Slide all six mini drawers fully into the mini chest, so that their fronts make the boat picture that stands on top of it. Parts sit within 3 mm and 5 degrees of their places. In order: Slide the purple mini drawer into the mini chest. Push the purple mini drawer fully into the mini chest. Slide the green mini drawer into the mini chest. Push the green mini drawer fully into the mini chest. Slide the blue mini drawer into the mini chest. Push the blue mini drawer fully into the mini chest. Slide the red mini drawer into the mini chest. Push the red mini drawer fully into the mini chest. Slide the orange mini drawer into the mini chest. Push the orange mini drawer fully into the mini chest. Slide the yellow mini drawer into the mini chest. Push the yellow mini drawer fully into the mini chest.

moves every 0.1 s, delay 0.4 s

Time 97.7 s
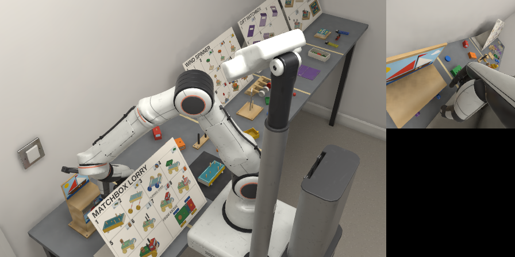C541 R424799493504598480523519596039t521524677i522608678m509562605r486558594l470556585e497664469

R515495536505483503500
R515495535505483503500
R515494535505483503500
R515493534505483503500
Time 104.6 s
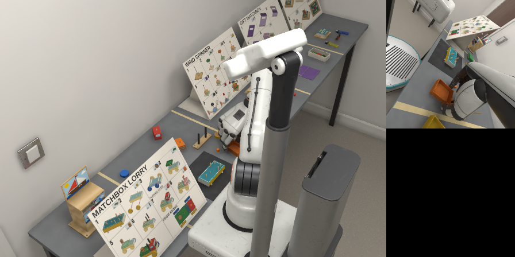C541 R534816581486598515426500433030t522531677i522602678m509562606r486557594l470555585e551677527

Rt500507499i500493499m500500495r500500496l501501496
Rm500500495r500500496l501501496
Rt501507499r500500496
Rm500500496r500501496l500501497
R500497498500501500500m500500496r499501496l500501497
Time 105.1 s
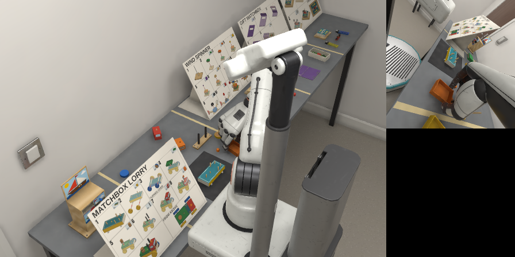C541 R534816581486598515426500433026t521533676i522600678m509561602r486557590l470556581e551677527

R500489495501503500500
R497482492501506499500t500507499m500501496r499501497l500501497
R491478491502508500500
R483478492502509500500
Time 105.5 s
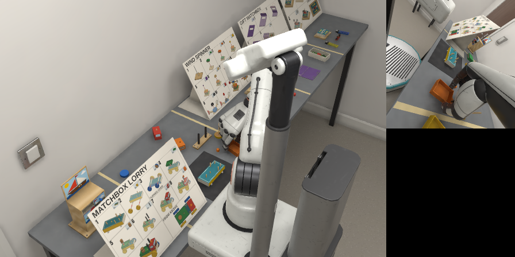C541 R534816581486598515426500433026t521533676i521600678m509562596r487557586l470557577e551677527

R473478493502512500500t500506499i501494499r500502499
R464479494503515501500t500505499i501495499m500501501r500502500l500500501
R459482494504516502500m500500501r500501501
R456485495503517502500m500500502l501500502
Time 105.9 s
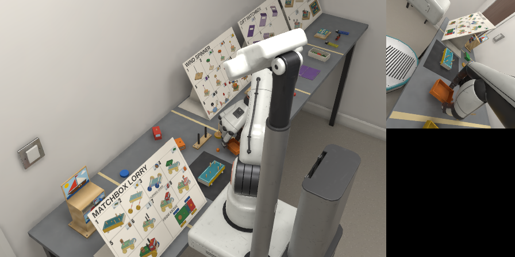C541 R533810578488598518421501439026t521534677i521600678m509563592r486558582l469558574e550671520

R453487495503517502500t500506499i501494499
R453488495504517502500t500507499m499500500l501500500
R454488494504518503500i501493499m500500499r500501499l500500499
R455487493503517503500m500501498r500501498
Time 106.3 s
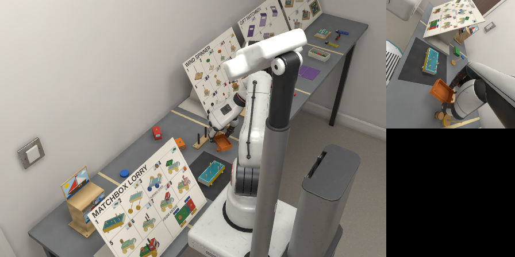C541 R519801576492597525409504458026t521533676i521600678m509563592r486560582l469558574e544663507

R455487492503517503500l500501499
R456487492503517503500
R458486492503517503500
R461485491502516503500
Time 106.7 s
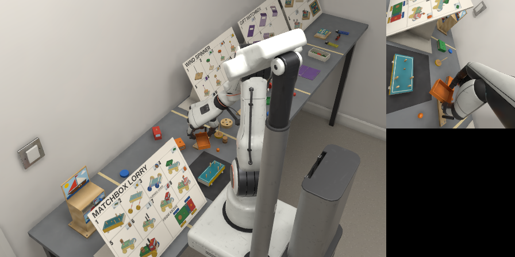C541 R499796573499595530401504484026t521534676i522600678m509563592r486560582l469558575e537657494

R463485490502516503500
R466486488502515503500
R468485487502514503500
R471486486501513503500
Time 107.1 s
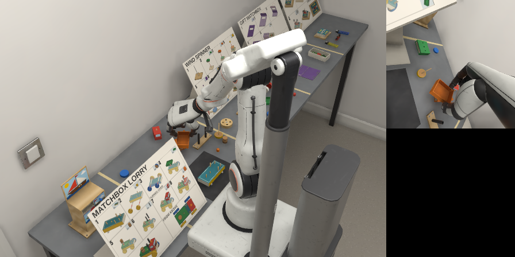C541 R481791570506594533401502511026t521534677i522600678m509564591r486560581l469559574e534654482

R472487484501514502500
R474489483500514502500
R476491481500513501500t501506499i500494499l501499500
R478494481500512500500
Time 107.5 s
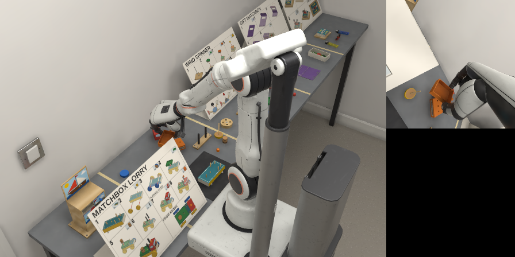C541 R466785565511594533406499534026t521534677i522600678m509564591r486560581l469559574e534653474

R479496479500513500500
R480497478500513500500m500499501
R480497477499513499500
R481497476499513499500
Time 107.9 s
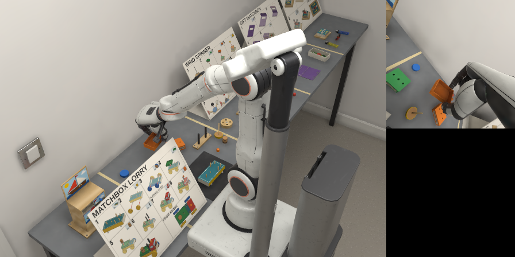C541 R455781557516594530415497553026t521534676i522600678m509564591r486560581l469559574e534653471

R481497474499513499500t500505499i501495499r500500501l501500501
R481497472498514498500m500500501
R482496471497514498500
R482496469497515498500t501507499i501494499
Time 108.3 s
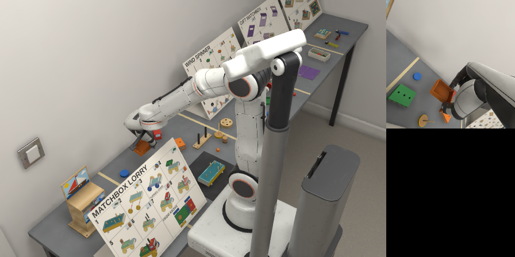C541 R447780547522594526428497570026t521534677i521600678m509563592r486560581l469558574e530654472

R483495468498515497500m500500499
R483495467498515497500i501493499r499500499l500500499
R483494465497515498500t500507499m500501498
R483494463497516498500r500501498
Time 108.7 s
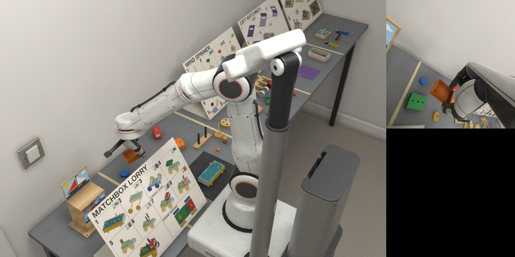C541 R439778534529594519445500584026t521533676i521600678m509563593r486560582l470558574e523655472

R483494461497517498500r500501499
R482494460496517498500
R483495461496517498500
R484497460497518497500
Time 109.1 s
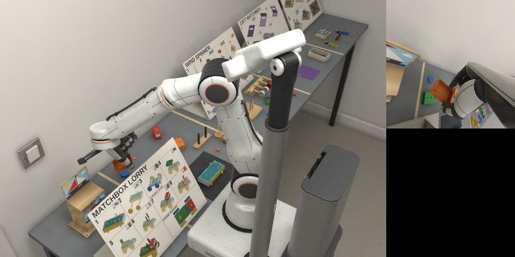C541 R433776518535593510466502594026t521534677i522600678m509563592r486560582l469558574e512657471

R485499460497518497500
R486502461497517498500
R488507463498517498500
R491512466499517498500
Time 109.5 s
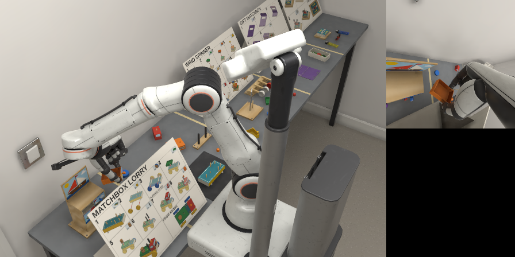C541 R425773500538593498492506600026t521534677i522600678m509564591r486561581l469558573e501662468

R493516473500514498500
R496519481501512499500
R497520486502511500500
R498517491502509500500
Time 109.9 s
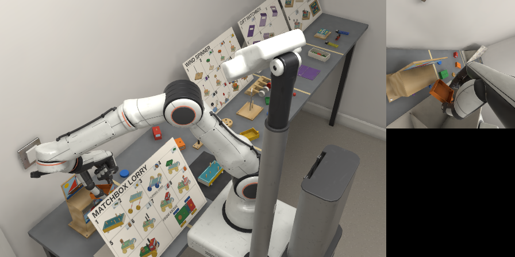C541 R420774481538591486519507598026t521534677i522600678m509564591r486561581l469558573e488669463

R498513494502508500500
R500510496503507500500
R500507498503505501500
R501504499501504501500
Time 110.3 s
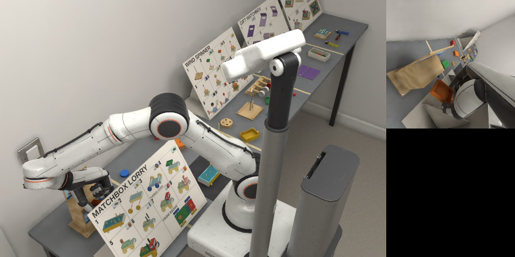C541 R417782470537591482538503592026t521534677i522600678m509564591r486561581l469558573e479677460

R501501500500502501500
R501500500500501501500
hold
hold
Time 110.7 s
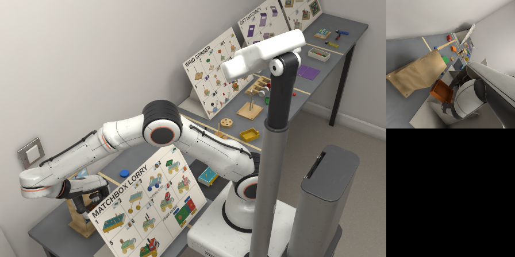C541 R416787468535592483547499588026t521534677i522600678m509564591r486561581l469558573e475681459

hold
hold
hold
R503499502
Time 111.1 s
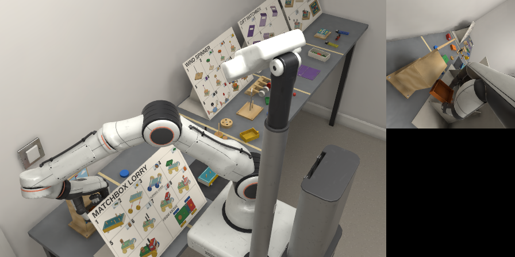C541 R416788468533593482549499587026t521534677i522600678m509564591r486561581l469558573e475681460

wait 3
R499498502501501499500
R496497504
R495497505
R497497505
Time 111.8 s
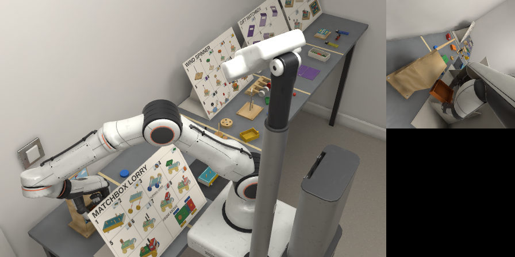C541 R417788468533593482549499587026t521534677i522600678m509564591r486561581l469558573e475681460

R500497504
R501496504501501501500
R500498503503502504500t501506499
R499502501505503507500
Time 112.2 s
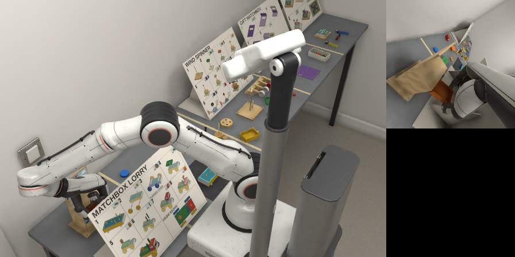C541 R414787470534592482550498587026t521534677i522600678m509564591r486561581l469558573e474682460

R498504500506504509500t503506499i500495499
R497505500506505509500
R498503500504504506500m500499501r500499501l501500501
Rt502506499i500496499
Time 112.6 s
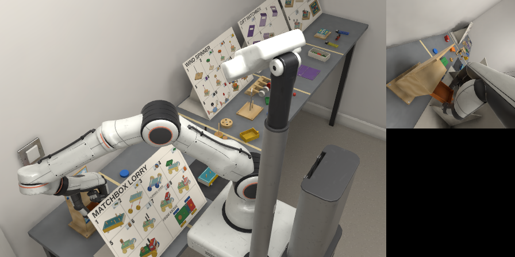C541 R414787471530594484552498585027t520533677i522599678m509564591r486561581l469558573e474682461

hold
hold
R498500502501501501500t501503500i500498500
R495500504501502502500t500500501i500500501
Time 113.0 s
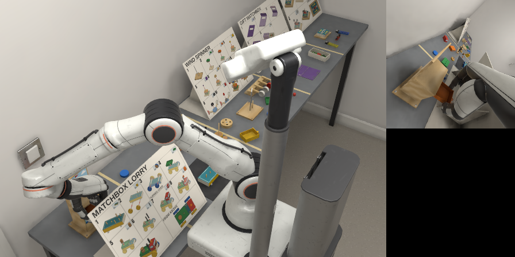C541 R412789471519598489557498582027t521533677i521599678m509563591r486560581l469558574e476680459

R494500506501502502500t500499500i500501500
R494499506t500499500i500501500
R496499504t500498499i500502499
R499499502499500499500t500497500i500503500
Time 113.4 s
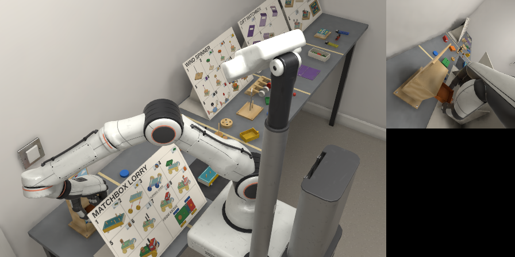C541 R411789472518598490558498582027t521532677i521600678m509563592r486560582l470558574e476680459

R505500499497499497500t500493500i500507500m500499505r500499503l500498503
R510501494494499494500m500500508l501497504
R514501488493499493500m500499510r500496505l501496505
R513502483494500493500m500500508r500497505l501499506
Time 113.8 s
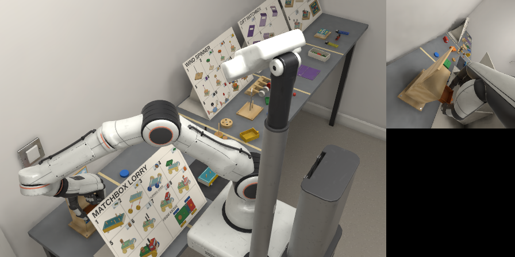C541 R408789474517598490559498581030t521530677i521601678m509563592r486560582l470558574e474681460

R505503478496500494500i500501500m500500505r500497505
R496504477497500496500m500500503r500500503l500501504
R492502481499500500500r500500503
R492500489501500503500r500501502l500500502
